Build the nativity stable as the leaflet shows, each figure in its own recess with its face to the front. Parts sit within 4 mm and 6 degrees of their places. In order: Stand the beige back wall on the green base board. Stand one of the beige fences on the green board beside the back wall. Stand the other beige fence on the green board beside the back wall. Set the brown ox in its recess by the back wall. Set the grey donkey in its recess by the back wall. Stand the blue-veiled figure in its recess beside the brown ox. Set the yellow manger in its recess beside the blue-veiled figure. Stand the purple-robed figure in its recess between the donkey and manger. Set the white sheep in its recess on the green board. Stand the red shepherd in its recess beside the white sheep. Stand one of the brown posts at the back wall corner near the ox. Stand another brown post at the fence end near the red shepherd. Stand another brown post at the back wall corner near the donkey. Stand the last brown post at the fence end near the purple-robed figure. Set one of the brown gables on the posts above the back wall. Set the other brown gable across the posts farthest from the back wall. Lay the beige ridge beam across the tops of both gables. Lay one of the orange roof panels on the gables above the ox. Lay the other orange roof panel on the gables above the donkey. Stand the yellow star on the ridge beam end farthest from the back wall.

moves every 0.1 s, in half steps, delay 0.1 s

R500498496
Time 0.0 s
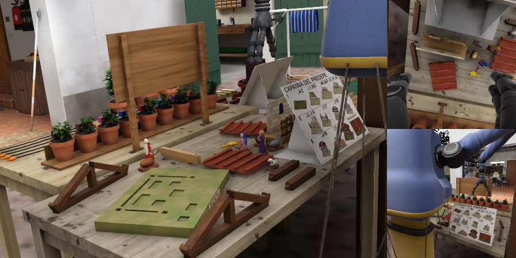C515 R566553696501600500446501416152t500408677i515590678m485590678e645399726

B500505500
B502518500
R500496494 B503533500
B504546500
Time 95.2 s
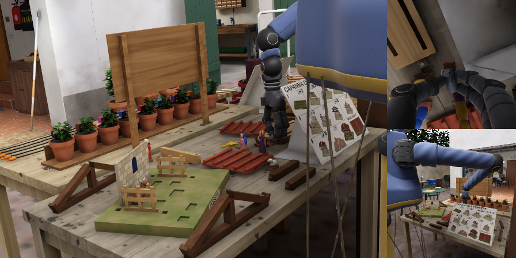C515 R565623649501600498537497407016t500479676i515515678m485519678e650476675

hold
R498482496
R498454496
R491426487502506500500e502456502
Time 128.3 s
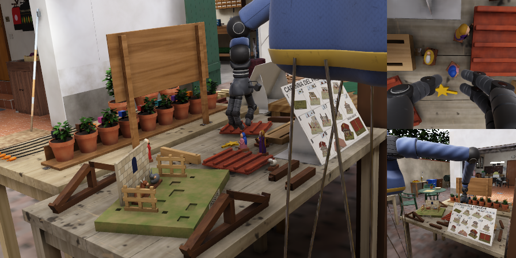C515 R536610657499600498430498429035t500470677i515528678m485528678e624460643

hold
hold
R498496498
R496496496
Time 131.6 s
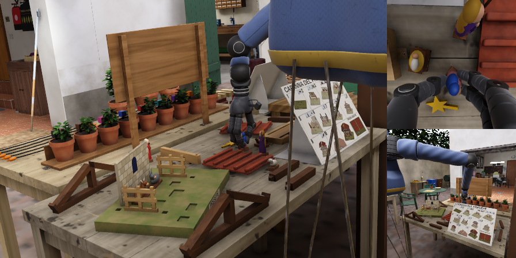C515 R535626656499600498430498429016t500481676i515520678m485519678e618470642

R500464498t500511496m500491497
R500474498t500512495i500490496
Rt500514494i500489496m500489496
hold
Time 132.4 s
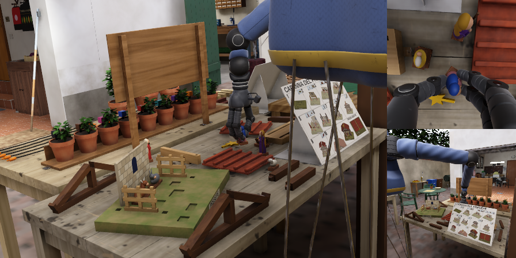C515 R534620654499600498434498425015t500482676i515519678m485519678e620467642

R457460429502454500500e460472503
R449462417500446500500e446472501
R446466411500444498500
R442462409500444498500
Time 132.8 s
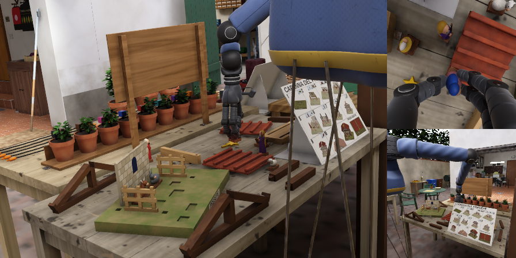C515 R525612639500600499463499407015t500482676i515519678m485519678e613461643

R444466407500444498500
R444468405500446498500e427476493
R444470403500446498500e419478489
R442470403500446498500e415482485
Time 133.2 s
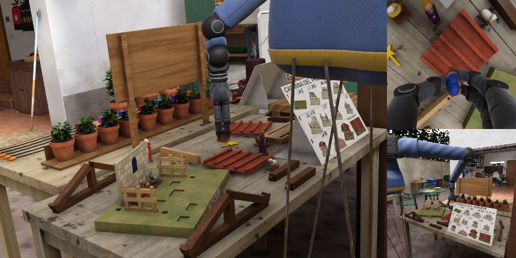C515 R512605618501600499508499400015t500482676i515519678m485519678e594454641

R442474401500446498500e413486481
R440474402500448500500e410486478
R440476402498448500500e408484476
R440476402498446498500
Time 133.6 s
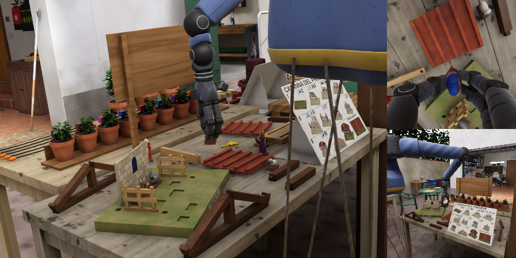C515 R501601601502600500541499409015t500482676i515519678m485519678e580451638

R442478401500446498500
R442480399500448498500
R442484399498448498500e405488456
R442488401498446498500e403486450
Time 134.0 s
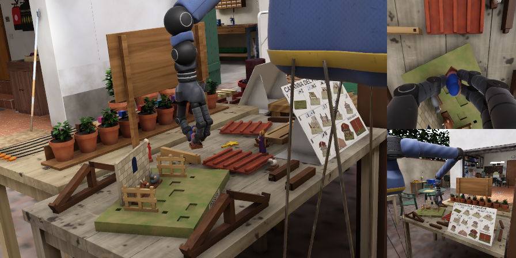C515 R487597578504600500576497435015t500482676i515519678m485519678e555447628

R442490403498444500500
R442498403498444500500
R444506405498444498500
R446518409500446498500
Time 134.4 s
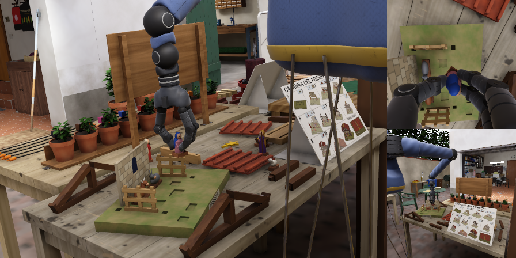C515 R474597558505600501596495471015t500482676i515519678m485519678e534446616

R448532413500446500500e413518427
R453546417498448500500e419528429
R457556427498452498500e438558440
R464558442498462500500e463578458
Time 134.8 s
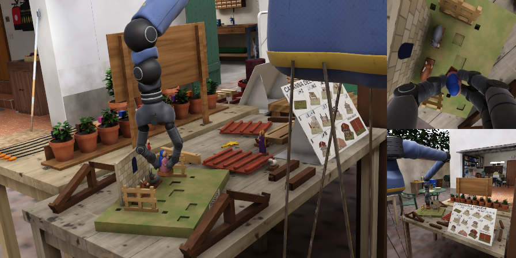C515 R465605543506600502600494505015t500482676i515519678m485519678e521450604

R477562455498472500500e472572464
R487548477500482502500e480546473
R495540486
R500520494500498502500
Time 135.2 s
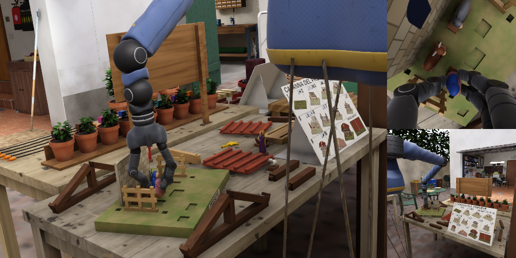C515 R460618536506600502597494523015t500482676i515519678m485519678e513464595

hold
hold
hold
R500498496
R498502494
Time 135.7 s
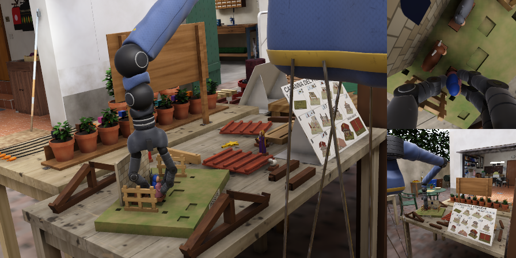C515 R460619535506600502597494524015t500482676i515519678m485519678e513465595

R498502494500502498500
R500502494
R500504494e502514500
R500506496e506528502
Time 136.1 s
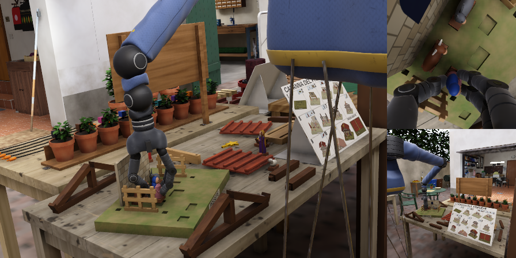C515 R460620535507600501597493523015t500482676i515519678m485519678e513466595

R500506498e510532505
R502506500t500513496i500489496m500488496e510530505
R500508498e506524502
R500508498e502518498
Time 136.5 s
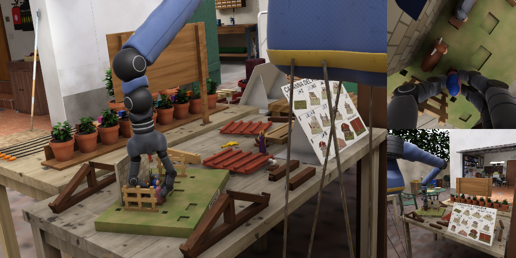C515 R460621535507600501597493523015t500482676i515519678m485519678e515471596

R502506498502500500500
hold
hold
R500500498t500510496i500491497m500491497
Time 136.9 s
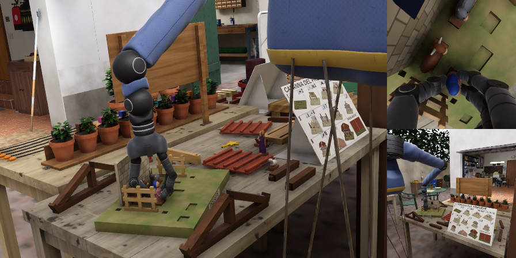C515 R460622535507600502597493523015t500482677i515519678m485519678e515472596

Rt500503499i500497499m500497499
Rt500499500i500501500m500501500
Rt500498500i500502500m500502500
Rt500497500i500503500m500503500
Rt500496500i500504500m500504500
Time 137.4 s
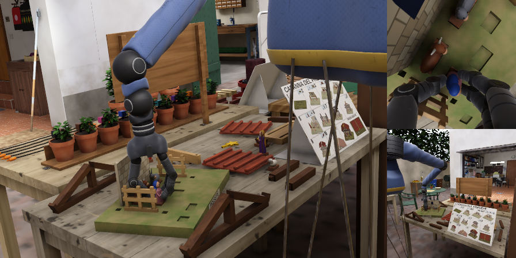C515 R460623535507600502597493523019t500480677i515521678m485522678e515473595

Rt500488500i500511500m500511500
Rt500490500i500508500m500509500
Ri500504500m500504500
hold
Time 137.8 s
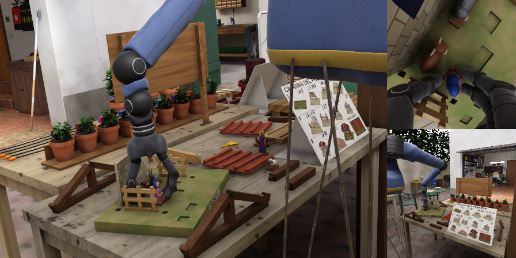C515 R460623535507600502597493523039t500469677i515530678m485531678e515473595

R500494498
R500476498
R502452500500502500500
R509428509500510500500
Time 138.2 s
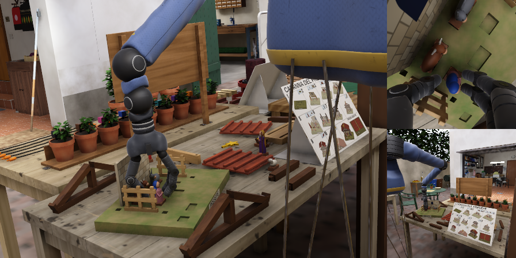C515 R460620535507600502597493523039t500468677i515530678m485530678e515471596

R519416523500518500500
R535422546502532500500
R548440563502546500500e566466566
R557456577502554500500e579476571
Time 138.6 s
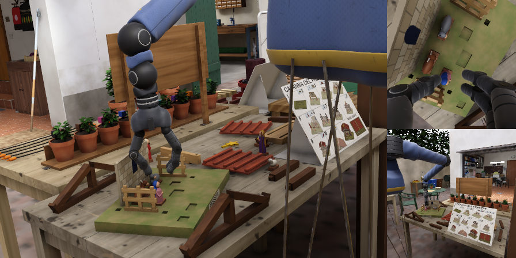C515 R465604542506600502600494505039t500468677i515530678m485530678e522462604

R559468580502554502500e587484571
R561478580502554500500
R561486580502554500500
R563492582502554500500
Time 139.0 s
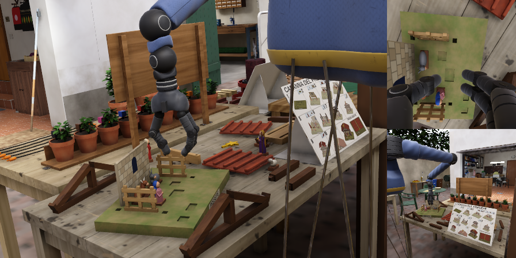C515 R478598559505600501594496466039t500468677i515530678m485530678e540457619

R564494586502554502500
R564496586502552502500e601502550
R566500586500550500500e603500546
R566500588500552500500e603502540
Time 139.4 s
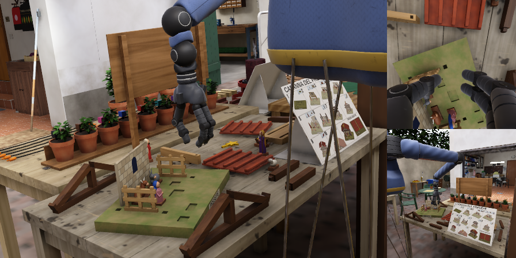C515 R493597580504600500571498429039t500468677i515530678m485530678e566458633

R566502590502552500500e604506535
R566500590502550502500e608504531
R566502588502550502500e604504525
R566504590502552500500e602502522
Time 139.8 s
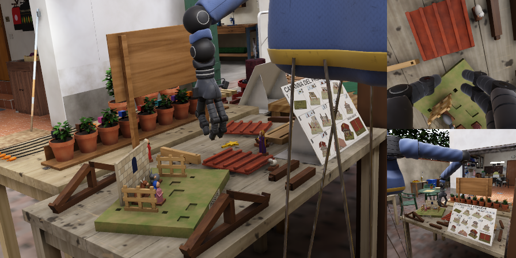C515 R507598599502600500539499408039t500468677i515530678m485530678e589458640

R566506590500550500500e597506516
R566506590500550502500e599508512
R566506588502552502500
R568506588502552500500
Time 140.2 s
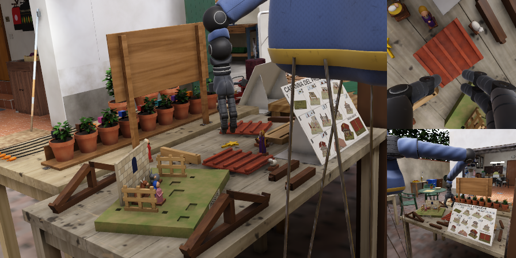C515 R519600616502600499508499400039t500468677i515530678m485530678e605459642

R566510586500552500500
R563512584500552502500e578510499
R563514584502554502500e572506497
R561516582502554502500
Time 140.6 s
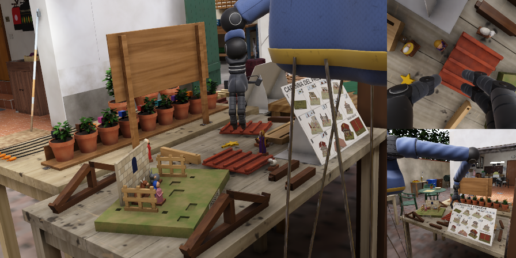C515 R535603637500600499464499407039t500468677i515530678m485530678e627461643

R559520580500552500500
R559526578500552500500
R557528573500550500500
R548530563500546502500e530516494
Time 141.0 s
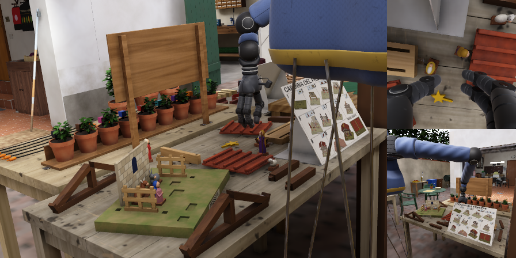C515 R546608652500600498435498424039t500468677i515530678m485530678e636464642

R537530550500538502500e520516495
R524530533502526500500
R517530517502514500500
R506518506502506500500
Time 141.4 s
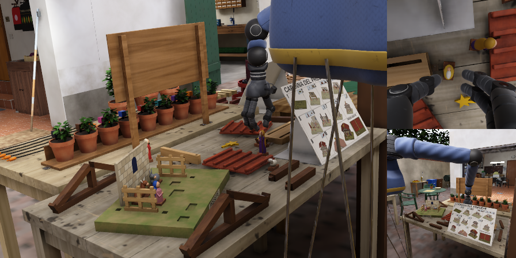C515 R553615662499600498419498442039t500468677i515530678m485530678e641467640

hold
R500496498
hold
R500500498
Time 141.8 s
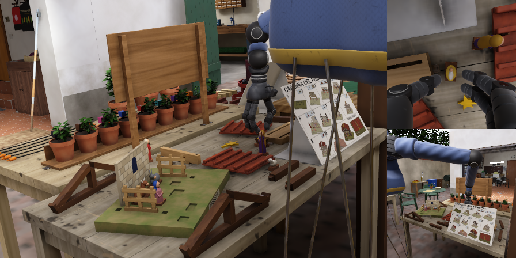C515 R553617662499600498418498443039t500468677i515530678m485530678e641469640

R500514496
R500530496
R500540496
R498542496
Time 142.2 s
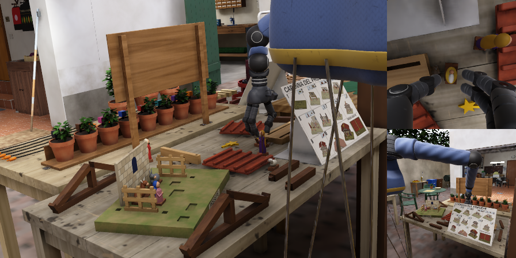C515 R553623662499600498418498443039t500468677i515530678m485530678e639472640

R500534498
R502524498
R500510498
hold
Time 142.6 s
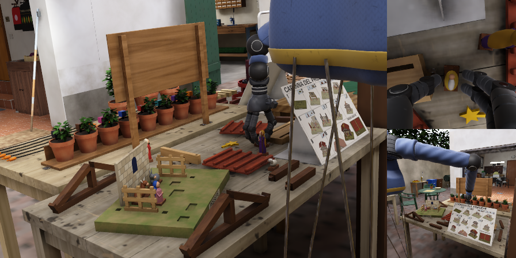C515 R553629662499600498418498443039t500468677i515530678m485530678e637476640

R500496496
hold
Rt500505500i500496500m500496500
Rt500506500i500495500m500495500
Rt500506500i500495500m500495500
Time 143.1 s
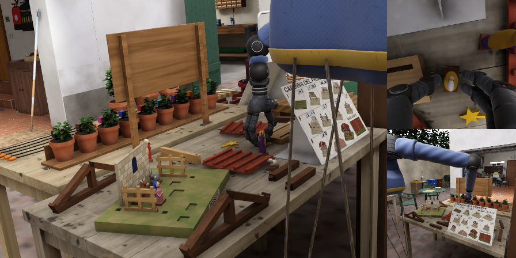C515 R553629662499600498418498443037t500469677i515529678m485529678e637476640

Rt500506500i500495500m500495500
Rt500506500i500495500m500495500
Rt500506500i500495500m500495500
Rt500502500i500499500m500499500
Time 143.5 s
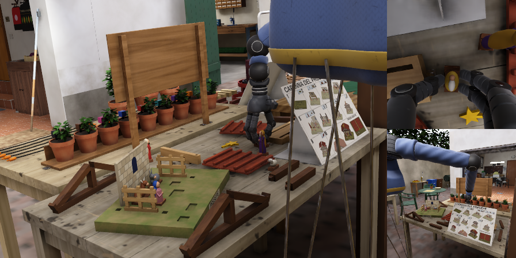C515 R553629662499600498418498443023t500477677i515523678m485523679e637476640

Rt500506497i500496498m500496498
Rt500512495i500492497m500492497
Rt500515494i500488496m500488496
R500494498
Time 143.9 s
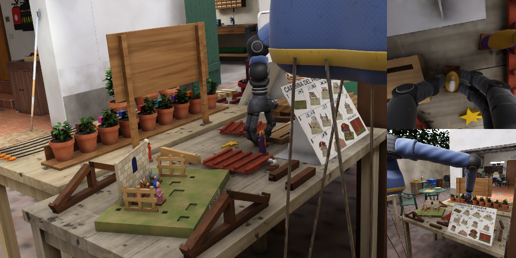C515 R553629662499600498418498443021t500479676i515522678m485522678e637476640

R500484498
R500474498e502488502
R500468498e506484502
R500466498e504486502
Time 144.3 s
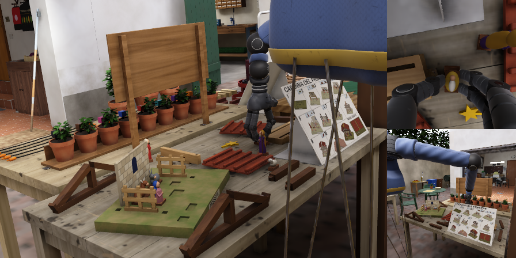C515 R553626662499600499418498443020t500479676i515522678m485522678e638473640

R500476496e500490502
Re496500500
R498496498
hold
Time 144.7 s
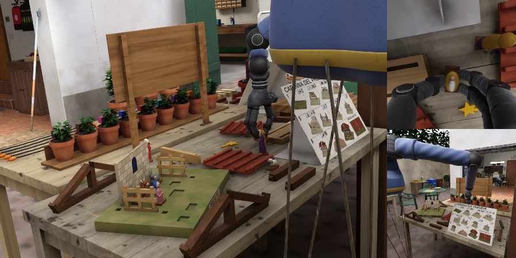C515 R553623662499600499418498443020t500479676i515522678m485522678e639472640

hold
hold
R493472486500502500500
R484444473500506500500
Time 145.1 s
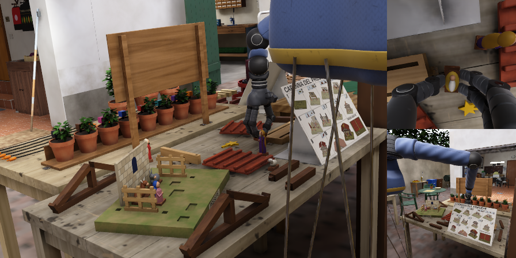C515 R553623662499600498418498443020t500479676i515522678m485522678e639472640

R469420454500512500500
R458412437500516500500e500472504
R445416421500518500500e482470507
R436426410500522500500
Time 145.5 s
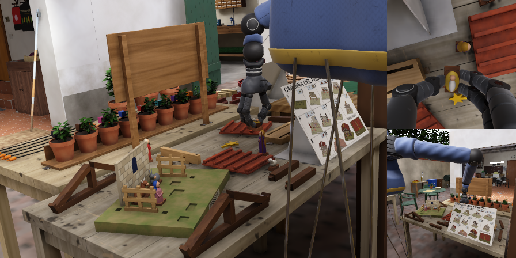C515 R546607652498600499413498451020t500479676i515522678m485522678e641466641

R429444398498524500500
R427462392498524500500e440504506
R425476391498524498500e424512505
R423486387498524500500e416514503
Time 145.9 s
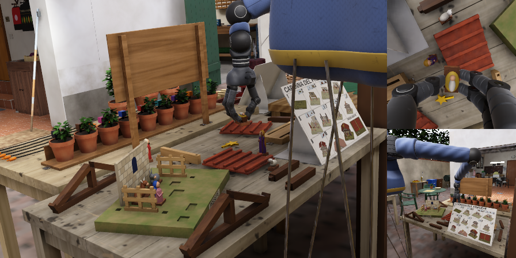C515 R531596632498600500406498466020t500479676i515522678m485522678e632464642

R425496387498522500500
R425498387500522500500
R425502389500522500500e403528492
R423506387500522500500e395530487
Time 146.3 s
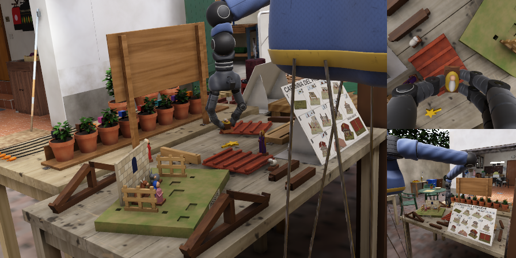C515 R515596608498600501402498483020t500479676i515522678m485522678e613468642

R425510389498522502500e397534480
R425512387498522502500e396540475
R427516390500522502500e394540469
R427520390500524502500e393542463
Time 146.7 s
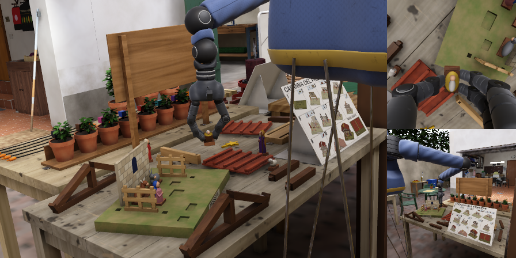C515 R499599586497600501400497499020t500479676i515522678m485522678e590475638

R427528390500524502500e393544457
R429532394500524500500
R434540400500524502500
R438546412500522502500
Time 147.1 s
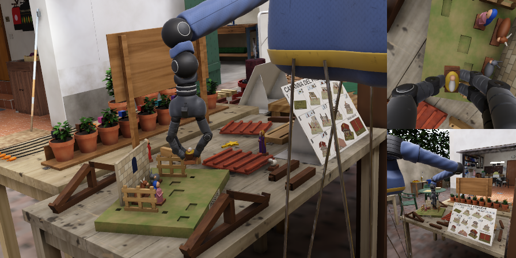C515 R482607561497600502402497519020t500479676i515522678m485522678e562487626

R453550429500518502500e439550452
R466548444500512502500e455540461
R480542467500508502500
R491534485
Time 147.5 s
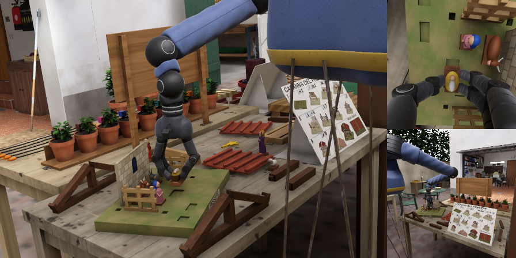C515 R474616550497600502404497528020t500479676i515522678m485522678e552494618

R500518496
hold
hold
hold
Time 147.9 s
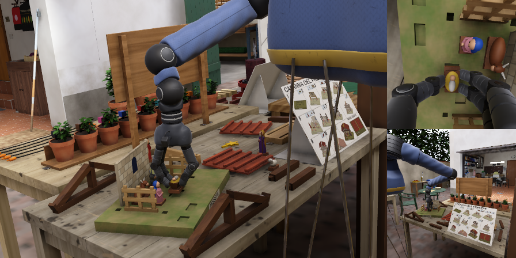C515 R474620549497600502404496529020t500479676i515522678m485522678e551498616

R498500496
R498504496
R500506496
R500506496
R500506496
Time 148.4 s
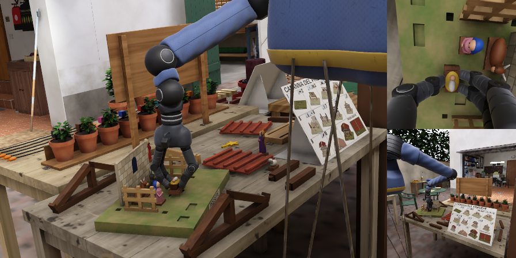C515 R474621549497600502404496529020t500479676i515522678m485522678e551498616

R500506498
R500508498
R500508498
hold
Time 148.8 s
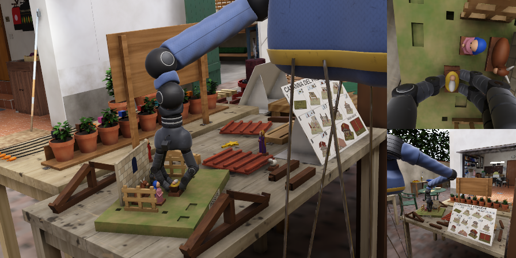C515 R474623549497600502404496529020t500479676i515522678m485522678e551500615

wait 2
R500500498t500507498i500494498m500494498
Rt500499500i500499500m500499500
Rt500498500i500502500m500502500
Rt500498500i500503500m500503500
Rt500497500i500504500m500504500
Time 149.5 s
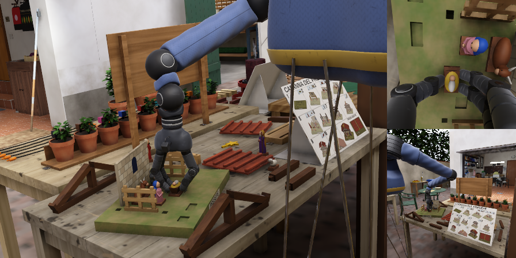C515 R474624549496600502404496529024t500477677i515523678m485523678e551500615

hold
Rt500497500
Rt500498500
R502486500t500498500
R504464502
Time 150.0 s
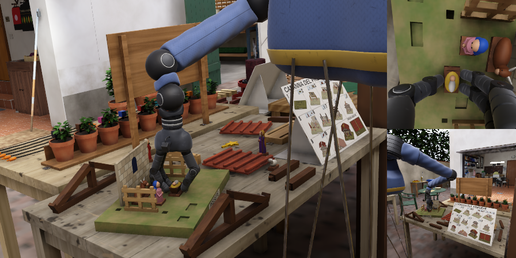C515 R474624549496600502404496529031t500473677i515526678m485526678e551500616

R513442515e520464527
R532430534496500500500e547452545
R554432561494498500500e582450561
R571442580492496501500e608454565
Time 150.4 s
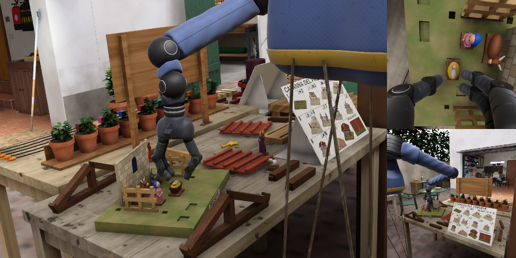C515 R477614553496600501405496529032t500472677i515526678m485526678e556493621

R582456591492496501500e626460562
R586468597492496501500e636466556
R586480595492496501500e637472545
R584484599492496501500e639472537
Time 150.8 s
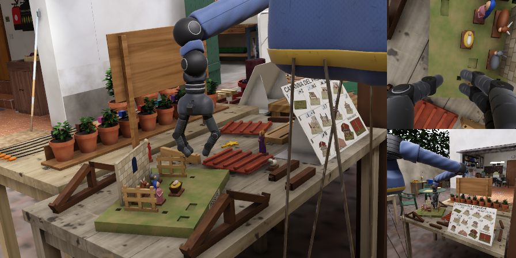C515 R496604573495600495404496526032t500472677i515526678m485526678e588483636

R586488599492496501500e636474527
R588492597492496501500e632476520
R588492597492498501500e627478512
R586492599492498501500e621476506
